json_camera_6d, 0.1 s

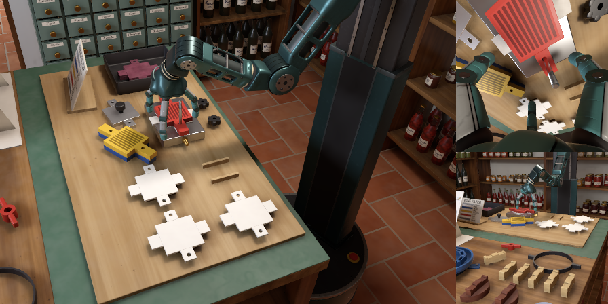R -164 -94 1255, -6 75 66, 80 42 -42, 134, tips 0 -76 152, 65 38 153, -65 37 153. Base. Camera 856, 6 -76 -65
{"arm": {"position": [-0.164, -0.094, 1.255], "rotation": [0.593, -0.503, 0.629, 0.804, 0.424, -0.418], "gripper": 0.134, "thumb": [0.000, -0.076, 0.152], "index": [0.065, 0.038, 0.153], "middle": [-0.065, 0.037, 0.153]}, "base": [0.000, 0.000, 0.000]}

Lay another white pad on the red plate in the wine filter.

{"arm": {"position": [-0.166, -0.058, 1.219], "rotation": [0.593, -0.502, 0.630, 0.804, 0.422, -0.420], "gripper": 0.134, "thumb": [0.000, -0.075, 0.152], "index": [0.065, 0.038, 0.153], "middle": [-0.065, 0.038, 0.153]}, "base": [0.000, 0.000, 0.000]}
